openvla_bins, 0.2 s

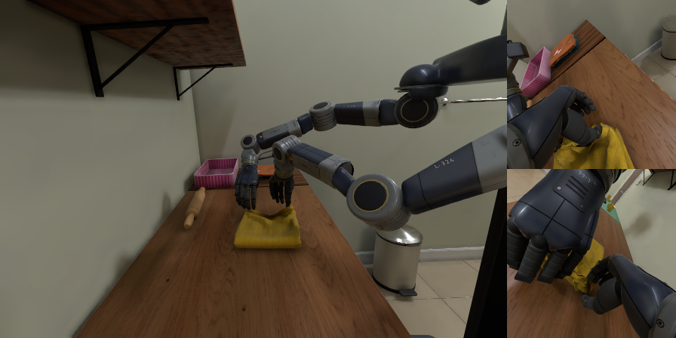R -2 127 850, 4 99 14, -13 14 -98, 32, tips 15 23 124, 21 70 125, 4 70 126, -13 70 122, -28 73 109. L 118 118 838, 6 97 22, 5 22 -97, 33, tips 15 -23 124, 21 -70 126, 4 -71 126, -13 -71 121, -27 -73 109. Base. Camera 394, -5 -96 -27

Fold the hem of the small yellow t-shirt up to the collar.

128 120 133 133 138 130 86 128 128 128 128 128 128 128 128 128 128 128 128 128 128 128 129 121 130 140 122 126 87 128 128 128 128 128 128 128 128 128 128 128 128 128 128 128 128 128 128
